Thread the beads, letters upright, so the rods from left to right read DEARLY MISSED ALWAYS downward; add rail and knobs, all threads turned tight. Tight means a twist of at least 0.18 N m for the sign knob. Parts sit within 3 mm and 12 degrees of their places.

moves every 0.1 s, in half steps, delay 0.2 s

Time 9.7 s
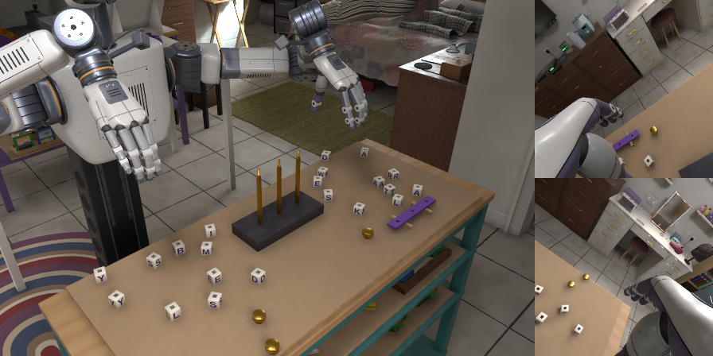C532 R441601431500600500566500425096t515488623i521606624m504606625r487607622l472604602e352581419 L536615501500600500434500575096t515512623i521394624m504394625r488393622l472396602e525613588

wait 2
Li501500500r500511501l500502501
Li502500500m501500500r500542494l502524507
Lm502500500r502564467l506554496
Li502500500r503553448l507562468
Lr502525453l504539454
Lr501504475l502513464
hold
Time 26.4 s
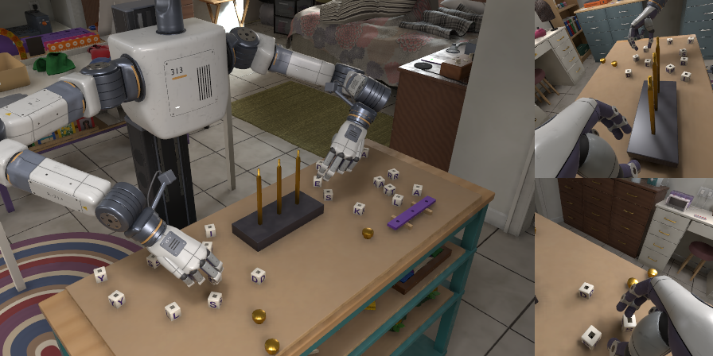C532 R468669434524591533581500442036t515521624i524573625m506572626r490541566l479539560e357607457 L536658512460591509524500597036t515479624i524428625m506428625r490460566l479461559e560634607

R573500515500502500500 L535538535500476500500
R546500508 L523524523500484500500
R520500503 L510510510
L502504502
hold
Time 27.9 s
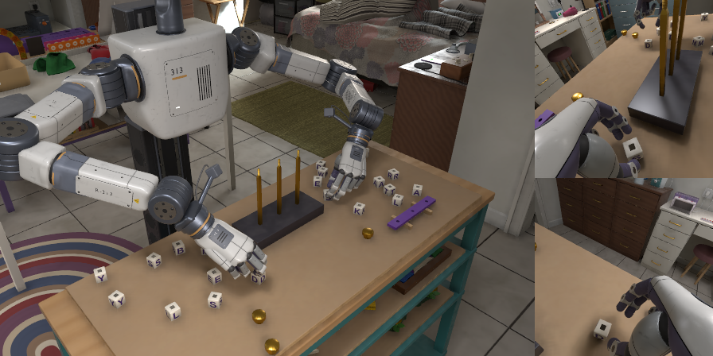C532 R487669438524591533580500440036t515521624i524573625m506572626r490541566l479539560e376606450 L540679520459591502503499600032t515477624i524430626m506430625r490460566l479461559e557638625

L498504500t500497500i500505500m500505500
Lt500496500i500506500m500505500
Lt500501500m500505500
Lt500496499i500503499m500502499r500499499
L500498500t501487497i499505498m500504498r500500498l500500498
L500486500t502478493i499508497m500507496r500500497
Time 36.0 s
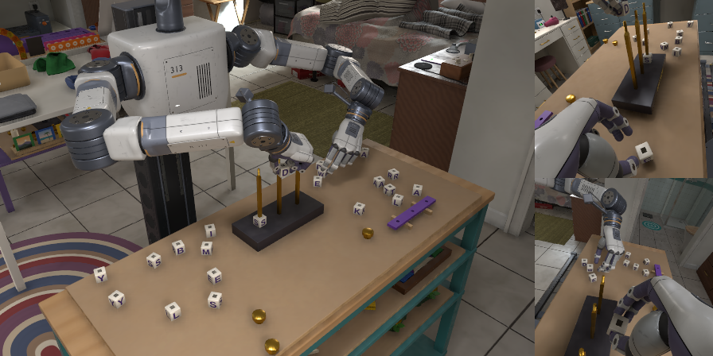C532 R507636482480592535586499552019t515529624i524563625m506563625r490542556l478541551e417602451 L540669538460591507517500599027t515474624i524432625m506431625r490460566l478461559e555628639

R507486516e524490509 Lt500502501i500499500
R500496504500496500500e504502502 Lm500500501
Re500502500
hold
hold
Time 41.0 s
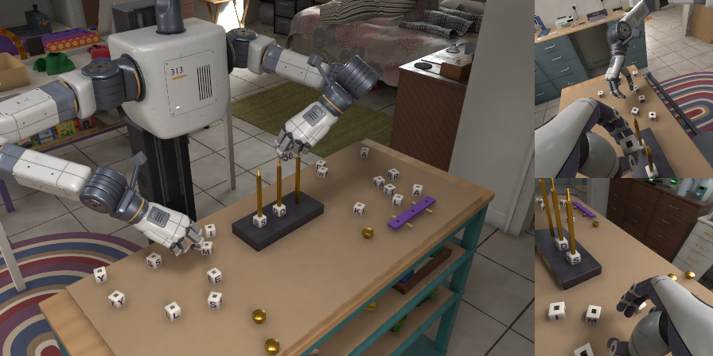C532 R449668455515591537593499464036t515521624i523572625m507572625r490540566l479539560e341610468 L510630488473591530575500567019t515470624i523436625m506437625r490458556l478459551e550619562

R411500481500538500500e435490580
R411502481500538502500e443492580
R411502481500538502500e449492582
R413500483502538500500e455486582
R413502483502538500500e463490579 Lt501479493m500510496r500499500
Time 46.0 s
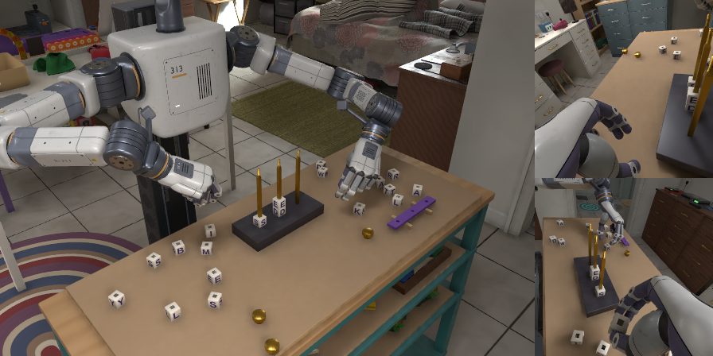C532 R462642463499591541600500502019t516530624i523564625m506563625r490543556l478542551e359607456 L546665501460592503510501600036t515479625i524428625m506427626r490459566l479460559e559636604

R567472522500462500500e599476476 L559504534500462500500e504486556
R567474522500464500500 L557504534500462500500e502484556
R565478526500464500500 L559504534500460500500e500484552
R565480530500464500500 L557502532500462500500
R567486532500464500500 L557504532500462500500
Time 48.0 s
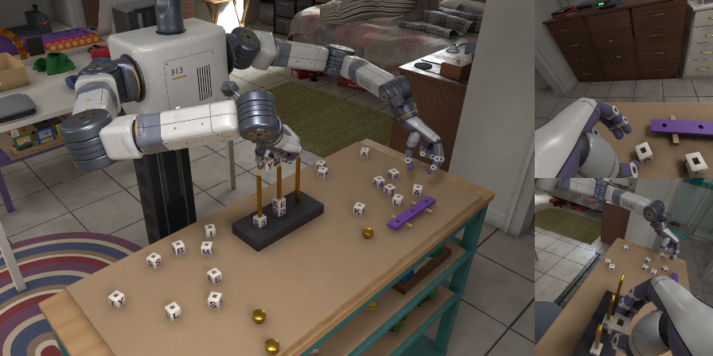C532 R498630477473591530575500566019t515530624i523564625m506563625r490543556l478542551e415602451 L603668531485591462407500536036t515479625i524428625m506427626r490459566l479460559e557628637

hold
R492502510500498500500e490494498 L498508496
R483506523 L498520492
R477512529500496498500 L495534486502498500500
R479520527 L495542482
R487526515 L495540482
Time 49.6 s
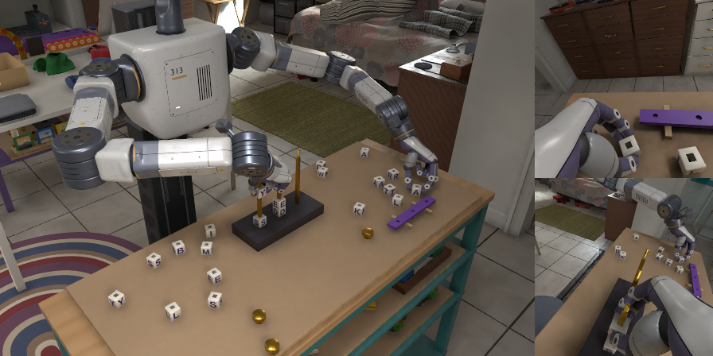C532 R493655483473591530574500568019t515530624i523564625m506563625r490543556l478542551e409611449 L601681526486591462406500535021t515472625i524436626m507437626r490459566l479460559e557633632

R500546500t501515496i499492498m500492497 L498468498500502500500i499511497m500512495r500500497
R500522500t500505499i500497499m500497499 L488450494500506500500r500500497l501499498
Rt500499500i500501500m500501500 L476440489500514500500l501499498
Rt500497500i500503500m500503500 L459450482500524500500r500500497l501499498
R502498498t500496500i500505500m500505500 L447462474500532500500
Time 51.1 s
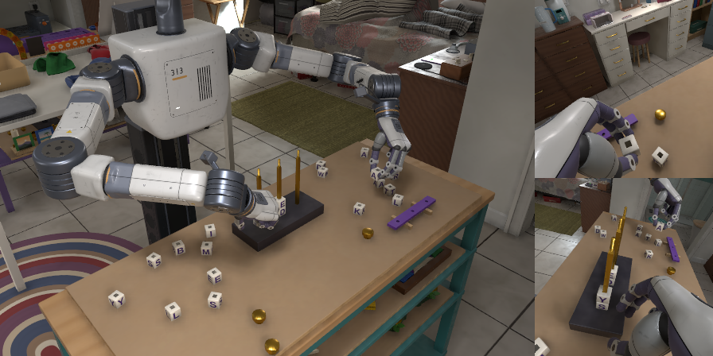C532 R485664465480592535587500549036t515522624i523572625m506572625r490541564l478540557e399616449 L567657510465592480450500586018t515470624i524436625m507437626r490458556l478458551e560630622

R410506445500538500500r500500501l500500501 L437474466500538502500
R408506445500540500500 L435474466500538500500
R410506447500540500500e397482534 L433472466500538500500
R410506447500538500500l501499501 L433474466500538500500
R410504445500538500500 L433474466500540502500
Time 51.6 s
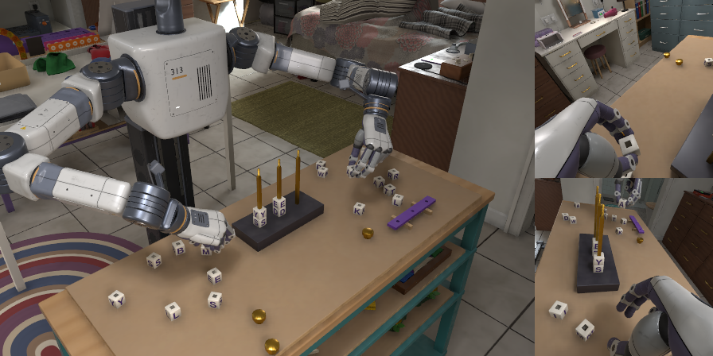C532 R465665453493592540598499519036t515522624i523572625m506572625r490540566l478540559e368615453 L551651502461592492478500598018t515470624i524436625m507437626r490458556l478458551e561630610

R410506447500538502500 L433474466500538500500
R408506447500540502500 L433472466500538500500e491488430
R408506447500540500500 L431472467500538500500e489484428
R408506447500538500500 L433474466500538502500
R410508447500538500500 L433474466500538500500
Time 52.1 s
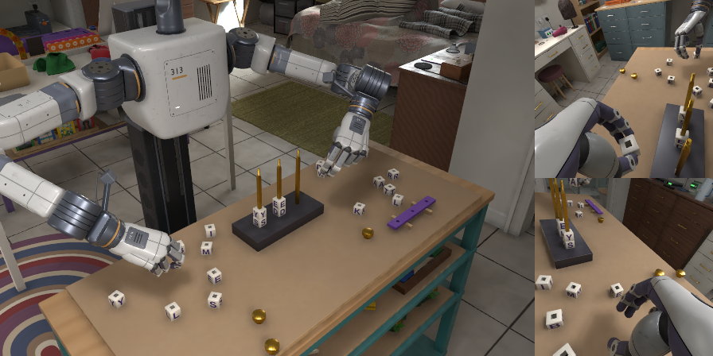C532 R439667437508592539598500480036t515522624i523572625m506572625r490540566l479539560e346611464 L532644493460592507516500599018t515470624i524436625m507437626r490458556l478458551e560629592

R412506447500538500500 L433474464500538500500
R418506453500536500500 L431474467500538500500
R437504464500528500500 L431474467500538500500
R457502476500520502500 L431472467500538500500
R479502487 L433474466500538500500
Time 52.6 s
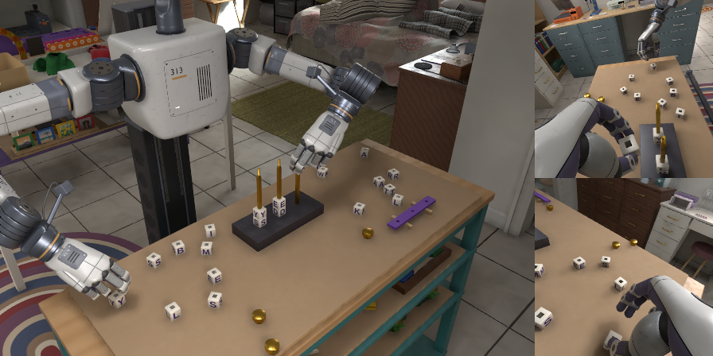C532 R418668424521591535586500449036t515522624i523572625m506572625r490540566l479539560e333608475 L514637485465591520549500587018t515470624i524436625m507437626r490458556l478458551e554625572

L435476468500538500500
R500500500500500500500 L447480474500530500500
L463484483500520500500
L482492493
hold
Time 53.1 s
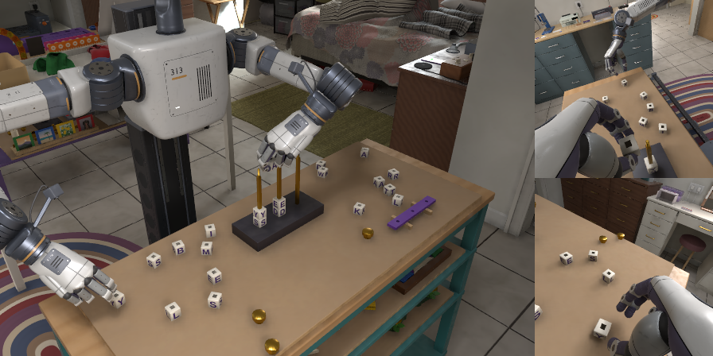C532 R414669422522591534583500444036t515522624i523572625m506572625r490540566l479539560e330607478 L499631478473591530573499568018t515470624i524436625m507437626r490458556l478458551e543619553

hold
hold
R502510504 L490504510500502502500e508500510
R506520506 L481508521t503478492i498511496r499499499e511510514
R512534510 L479516525500502502500e511520516
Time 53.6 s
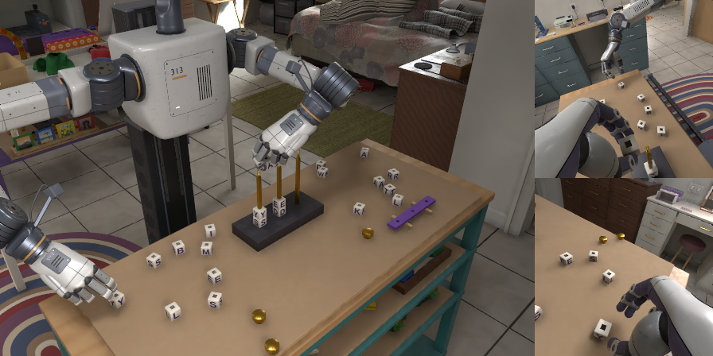C532 R414669422522592533583500444036t515522624i523572625m506572625r490540566l479539560e330607478 L498630477473591531575500566018t515470624i524436625m507437626r490458556l478458551e541618551

R514540511 L483522521500502502500
R513542514 L490528512
R510534512t500505500i500496500m500495500 L496532504
R508526510500500498500 L498534500
R506522508t500505500i500496500m500495500 L500536500
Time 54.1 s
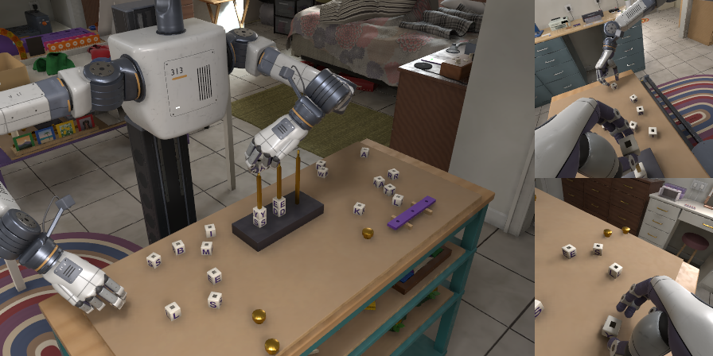C532 R417678425522591534583500444035t515522624i523572625m506572625r490540566l479539560e332608476 L493635482473591531576500565018t515470624i524436625m507437626r490457556l478458551e543623554

R502512504500500500500t500505500i500496500m500495500 L500548500
R500504502t500504500i500496500m500495500 L500564500
Rt500504500i500496500m500495500 L500578500
Rt500499500i500495500m500500499 L500584500
Rt500502499i500499500m500498499 L500570500e499528514
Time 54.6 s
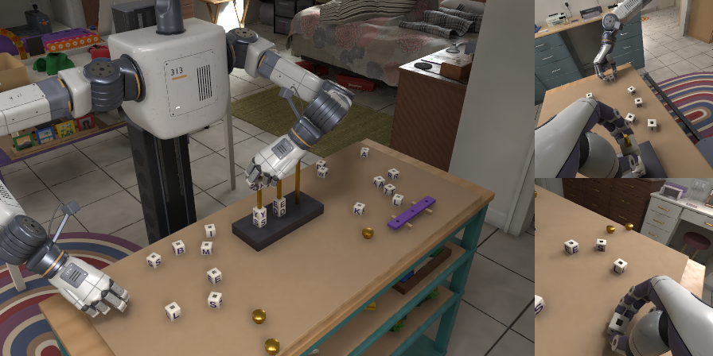C532 R418681426523591534583500444022t515528625i523566625m506565626r490540566l479539560e332608476 L493648482473591531576500565018t516470624i524436625m507437626r490457556l478458551e543629556

R500498500t501510497i500497499m500495498r500500499l500500499 L500550500t502484495i498508498m499509497e498518508
R500486500t502519494i499494498m500491497r500500497l500500497 L500522500t501494499i499503499m500503499
R504470502t502523493i499491497m500489496l501500497 Lt500501500i500499500m500499500
R516450507500494500500r500500497 Lt500503500i501497500m500497500
R535438519500488500500i499490497r500500497l501501497 L502498498t500505500i501495500m500495500
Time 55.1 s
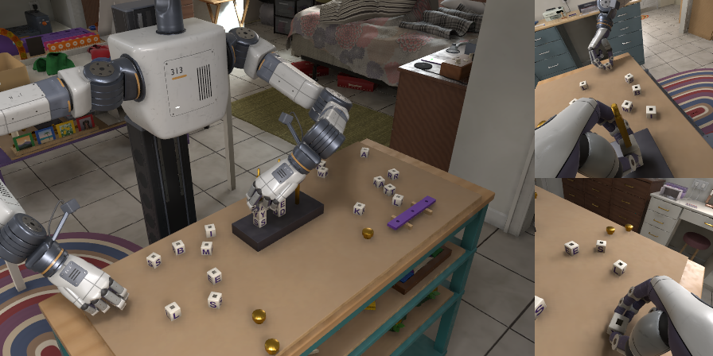C532 R418679426523591534583500444019t515530624i524564625m506563625r490540564l479539558e332608476 L493662482473591531576500565020t516471625i524436625m507437626r490457556l478458551e542636559

R563444532500480500500 L510494492t500505500i500494500m500493500r500501504l500502504
R586460543500472500500m499488495r500500497 L519490481t499505500m500494499r500501503l500501503
R596470548500468500500t502520493r500500497l500500498 L535484471i499497500r500502507l501502506
R598470550502468500500 L549482468r500501504l501500503
R596470550502470500500e560510450 L562488496500498500500t500501500l500500503
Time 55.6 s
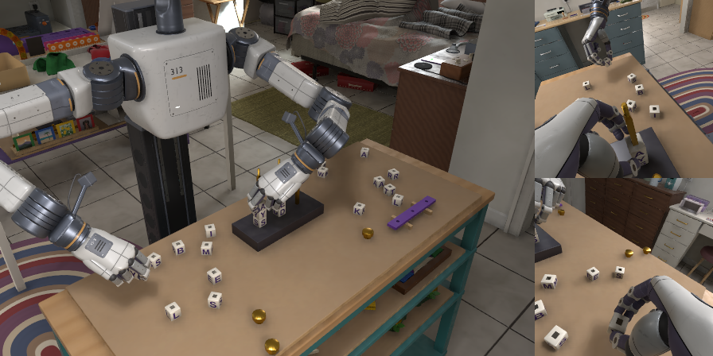C532 R432667434517591537591500458019t515530624i524564625m507564625r491540560l479540554e335608473 L496660480473591531576500565033t515477624i524429625m507429625r490458559l478460554e542635557

R596470550500470498500r499501498l500501498e568504449 L571500527500494498500r500500502l500500502
R598470550500468498500 L580508553500490498500r500500502
R598470552500468500500 L582514565500490500500
R598470550500468500500 L583516569500490500500r500500502l501500501
R596470550500470500500r500502499l500501499 L579516571500490500500e541508585
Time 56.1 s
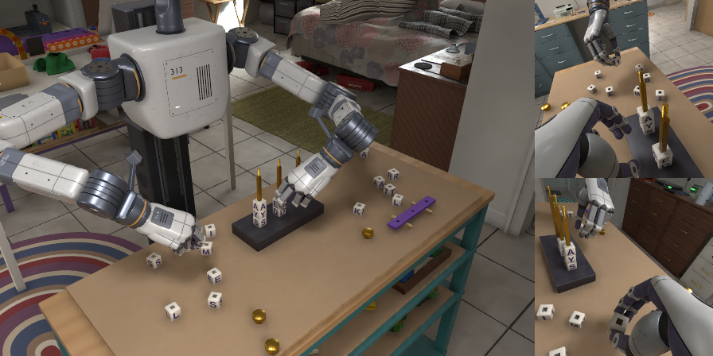C532 R456659447506591541599500486019t516530624i524564625m506563625r490541557l479541552e351611460 L513659484472591530573500569035t515478624i524428625m507428625r490459564l478460558e546633561

R594468553500470500500 L571514579500490500500l501500501
R592466557500468500500e603492470 L563514586500490500500
R588466561500468500500e605486476 L553514592500490500500
R586466563500470498500 L544514596500490500500e522508605
R583464567500470498500 L536514599500490500500e516500609
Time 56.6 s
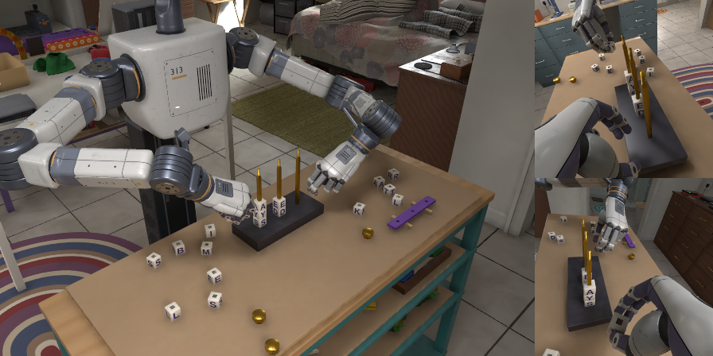C532 R480651461494591541599500514019t516530624i524564625m506563625r490543556l478542551e376612450 L532663504469591527566500575035t515478624i524428625m507428625r490459565l479460559e556636584

R579460569500470500500 L528510601500490500500
R577462571500468500500 L524514603502490500500
R579460573500468500500 L526512603500490500500
R577460571500470500500 L526512597500492502500
R577460573500470500500 L523510589500492500500
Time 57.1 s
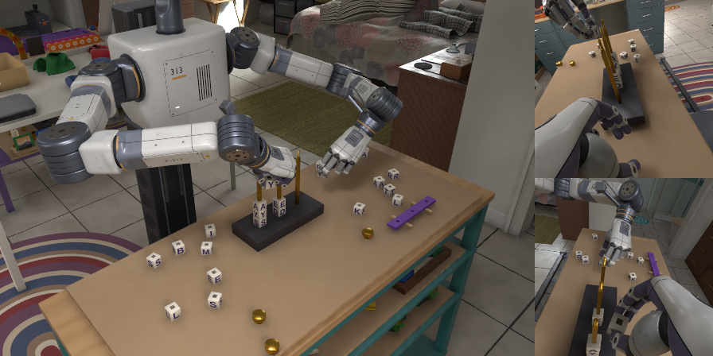C532 R501641478483591537591500541019t516530624i524564625m506563625r490543556l478542551e404608449 L540667530467592524559500581035t515478624i524428625m507428625r490459565l479460559e559636613

R575462571500470498500 L517508567500494500500
R566466564500472500500e598476542 L510506542
R550474546500480500500 L505502520502498500500
R533484529500488500500
R515494513
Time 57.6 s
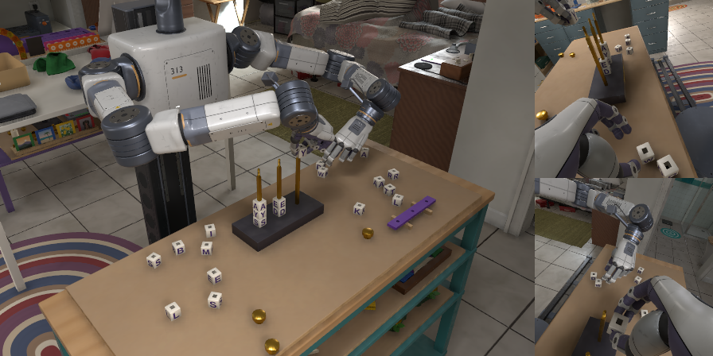C532 R519631496474591532577500563019t516530624i524564625m506563625r490543556l478542551e432604457 L544669548466592521555501584035t515478624i524428625m507428625r490459565l479460559e557631634

R504496504500498498500
hold
hold
R490504508500498500500
R483508519500496500500
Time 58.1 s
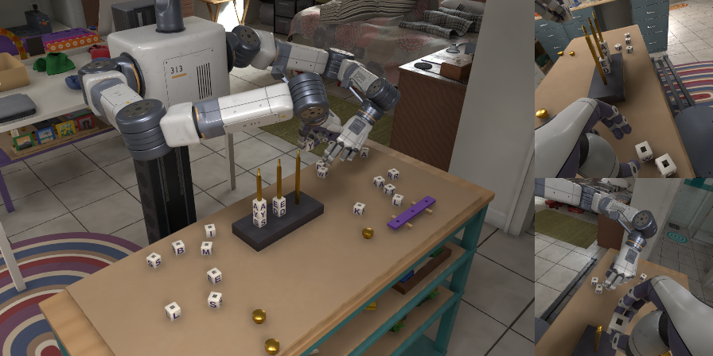C532 R522630499473591531575500566019t516530624i524564625m506563625r490543556l478542551e439602460 L544669548466591522554500584035t515478624i524428625m507428625r490459565l479460559e556631635

R477512523500496498500
R479518523500496498500 L500500500
R487524515
R496530506
R500530500
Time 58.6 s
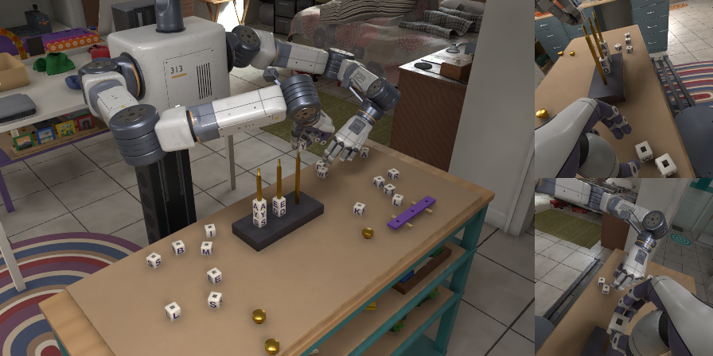C532 R517633503473592529573499569019t516530624i524564625m506563625r490543556l478542551e436604458 L544669548466591522554500584035t515478624i524428625m507428625r490459565l479460559e556631634

R500532500e498512496 L500502500
R500534500e494512498 L496510500
R500542500e494520498 L490518502
R500560498e494528498 L484532505500502502500
R500576498 L482542505
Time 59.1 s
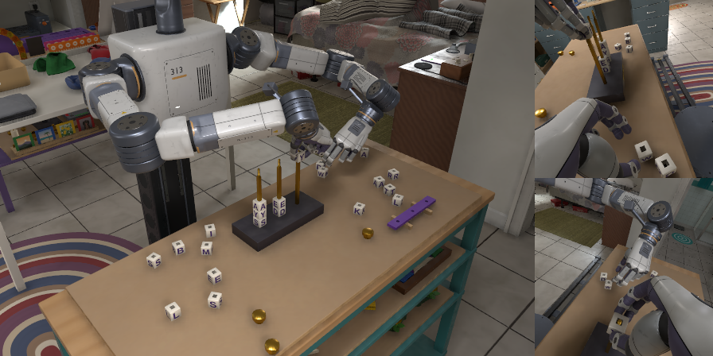C532 R517642504473592530573499569019t516530624i524564625m506563625r490543556l478542551e435608458 L544670548466591522554500584035t515478624i524428625m507428625r490459565l479460559e556631635

R500586500t501519494 L484542505
R500586500 L486534507t500495500i500505500m499504500
R500586500 L488526506
R500580500e498536506 L490520506t500495500i500505500m500504500
R500564500 L496512502t500495500i500505500m500504500
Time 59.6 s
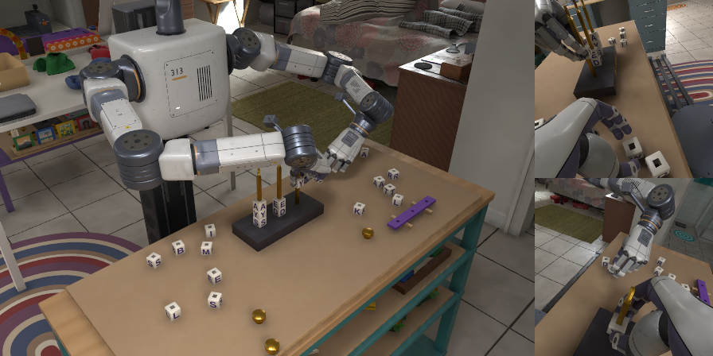C532 R517662504473592530573499569019t516530624i524564625m506563625r490543556l478542551e434618458 L540679550465591522555500584031t515476624i524430625m506430625r490459565l479460559e555634636

R500540500t501515496i499493498m499491496 Lt500496500i500505500m500504500
R498520500t500505499i499497499m500497499 L500502500t500496500i500505500m500504500
R500506498t500499500i500501500m500501500 Lt500501500i500500499m500504500
Rt500497500i500504500m500503500 Lt500495498i500503499m500501499
Rt500495500i500505500m500505500 Lt501486496i499506498m500504498r500500498l500500498
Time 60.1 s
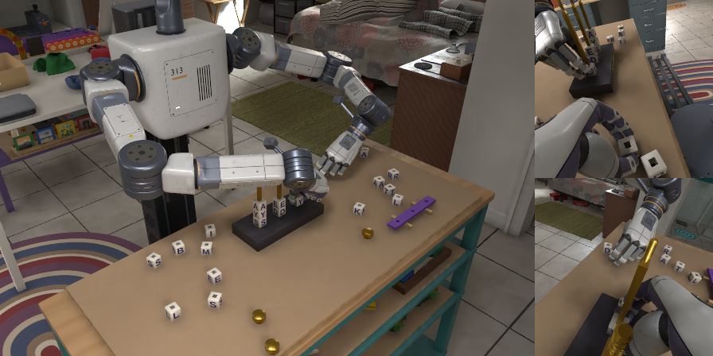C532 R517674504473592530573499569020t515529624i524564625m506564625r490543556l478542551e434625460 L539681550465591522555500584021t515472625i524436626m506435625r490459565l479460559e555635637

Rt500495500i500505500m500506500r500500503l500498504 Lt502478493i499510498m500507497r500500497
Rt500497500i500502500m500504500r500499504l500499503 Lt502478493i498511497m499509497l501500497
Rr500498507l501498506 Lr500500497
Rl500499503 Lm499510496r500500497l501499498
Rr500501503l500500503 Ll500500498
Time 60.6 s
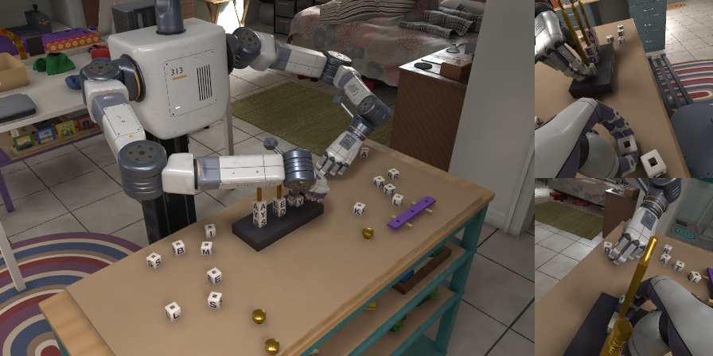C532 R517674503473592530573499569031t515524624i524570625m506570626r490542559l478541554e434625460 L539681550465591522555500584019t515470624i524436625m506435625r490459563l479460557e554635637

R502498498r500500502l500500502 L500498500r500500497l500500498
R510494490r500500502 L500486500
R517488477t500498500i500502500m500502500r500499503 L500470496r500499497l500499498
R522482459500502500500r500499501l501500501 L499450484
R520478441500508500500i500502500r500499501 L497436466500502500500e515490467
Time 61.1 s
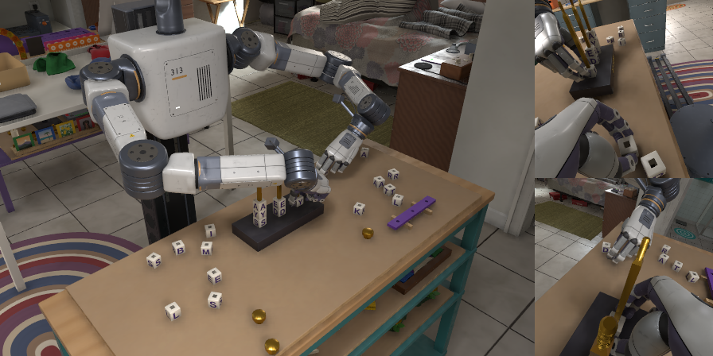C532 R518673502473592530573499569032t515524624i524570625m506570625r490541565l478540558e435624460 L539679550466591522555500584019t515470624i523436625m506436625r490460559l479460554e555634637

R491482430500522500500l500500501 L492442444500506500500r500499498l500499498
R457492430500532500500e418486459 L489456428500506500500
R435498430500538500500 L487464420500506500500
R429498431500540500500 L489464418500506500500
R429500433502540500500 L489466418500508500500
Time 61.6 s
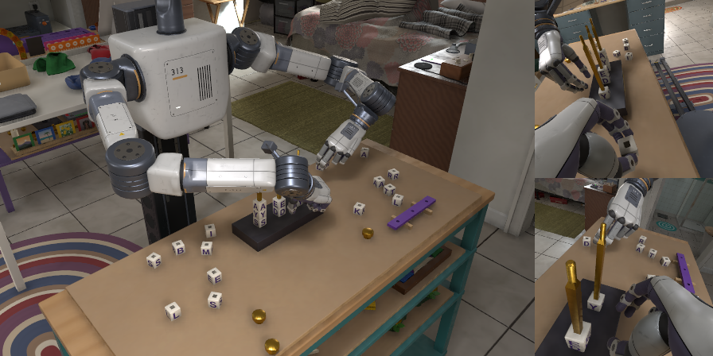C532 R518669488477592533581499558035t515522624i524572625m506572625r490540566l478540559e429622457 L538667540466591523557500582019t515470624i523436625m506436625r490458556l478459551e558634626

R431500433502540500500e391490478 L489468418500508500500
R429500433500540500500e395484484 L489468418500506500500
R427500431500540500500 L487466418500506500500
R430502435500538500500 L481466423500506500500
R432498435500540500500 L475464425500508498500
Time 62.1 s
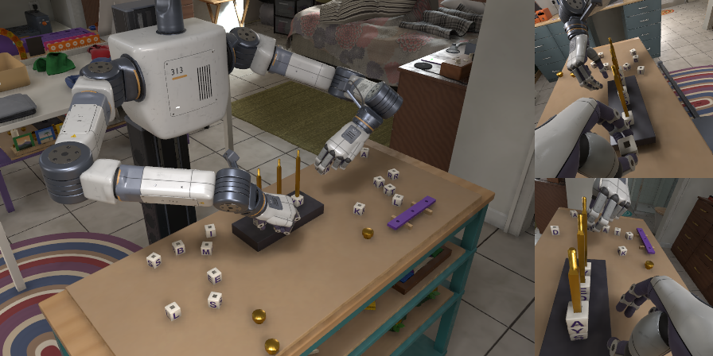C532 R498669469492592539597499522035t515522624i524572625m506572625r490540566l478540559e401619449 L535658517467591526563500578019t515470624i523436625m506436625r490458556l478458551e559635602

R429500433500540502500 L467462427498508498500
R427500433502540502500e416482513 L459460433498506500500
R427500433502540500500e421482517 L452460438500506500500
R432498435500538500500e423484521 L446462446500506500500
R430500435500538500500e431486523 L438462452500508500500
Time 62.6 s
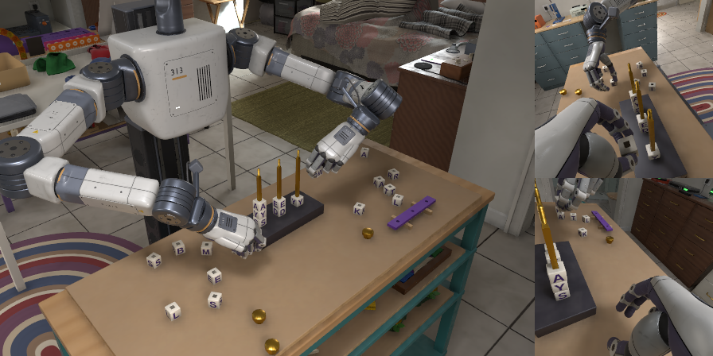C532 R483669453504591541599500490035t515522624i524572625m506572625r490540566l478540559e376617451 L528649500469591527567501574019t515470624i523436625m506436625r490458556l478458551e556631579

R430500435500540500500 L436462454500508500500
R429500433500540502500 L434460454498506500500
R430502435500540502500 L432460456498506500500e472472447
R432500435500540500500 L434462458500506500500e470468447
R430500435500540500500 L436462460500506500500
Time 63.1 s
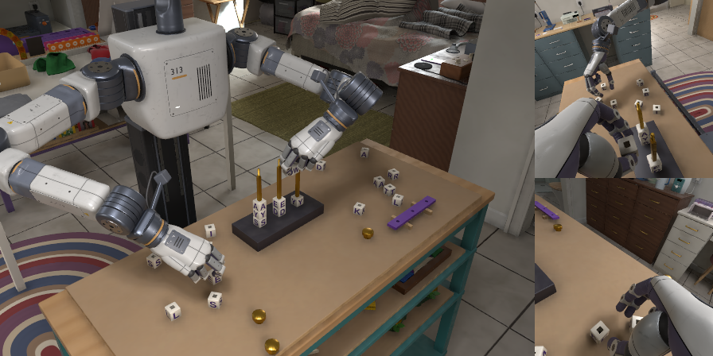C532 R463669434519591536588500453035t515522624i524572625m506572625r490540566l478540559e358613457 L511638486471591529572501569019t515470624i523436625m506436625r490458556l478458551e549625563

R430498435500538500500 L449470468500504500500
R434500438500536502500 L467480477
R450500452500530502500 L486492489500502500500
R469500469500520500500
R485500485500510500500
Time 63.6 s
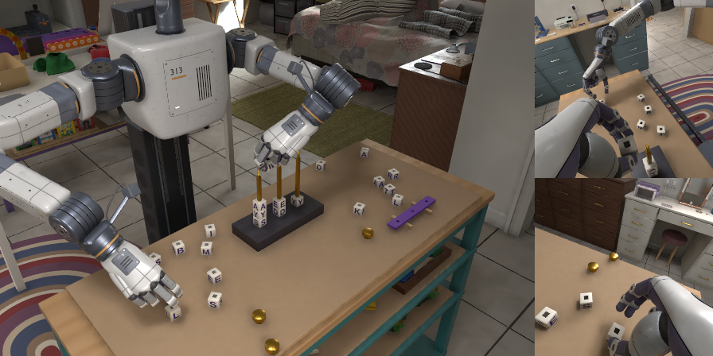C532 R446669418530591528567500426035t515522624i524572625m506572625r490540566l478540559e346611464 L498630477473591531575500567019t515470624i523436625m506436625r490458556l478458551e542618552

L500500502
hold
R500500500
hold
R504508502 L492502508500498500500
R508520506498500500500 L485506519500496502500
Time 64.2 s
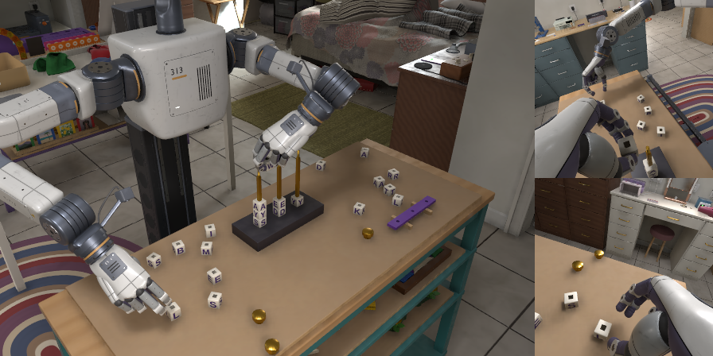C532 R443669415532591526562500422035t515522624i524572625m506572625r490540566l478540559e344611465 L498630477473591531575500566019t515470624i523436625m506436625r490458556l478458551e541618551

R514532507498498500500 L479510527500494502500
R518538509 L479516527500494502500
R516540509 L485524517
R512536510t500505500i500495500m500495500 L494530506
R510528508 L498530500
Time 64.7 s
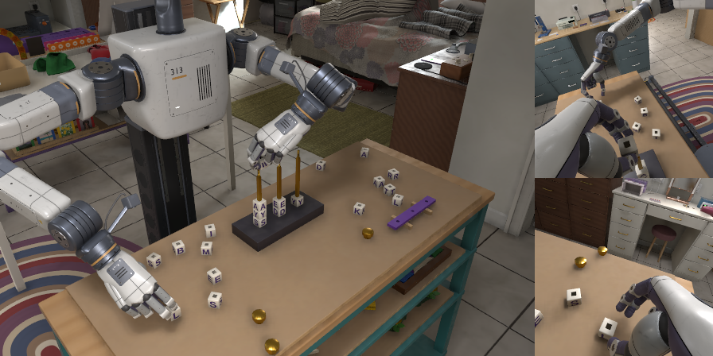C532 R446674416532591526563500422035t515522624i524572625m506572625r490540566l478540559e346612464 L494632482471591530573501569019t515470624i523436625m506436625r490458556l478458551e544622555

R508522506t500505500i500495500m500495500 L500532500
R504512504t500504500i500495500m500494500 L500536500
Rt500504500i500495500m500495500 L500542500
Rt500504500i500495500m500494500 L500558500e500526512
Rt500501500i500499500m500499500 L500570500t502481494i499512496r500499500e501528514
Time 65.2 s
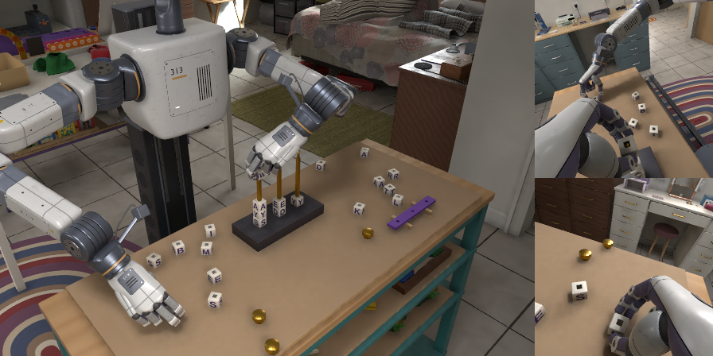C532 R448681418532591526563500422024t515527624i524566625m506566626r490540566l478540559e348614463 L493640483470591530572501569019t515470624i523436625m506436625r490458556l478458551e544627557

Rt500509498i499497499m500496498r500501499 L502562500
R500498500t501517494i498493497m500493496r500500497l501500498 L502542500t502485495i499509497m500507497
R500486500t502523492i498490496m499490495 L500520500t501495498i499503499m500502499
R502470502498498500500t502521493r500500497l501501497 Lt500501500i499498500m500499500r500501500
R510450512498494502500t502521493i499489497m499489496r500500497 Lt500503500i500496500m500497500
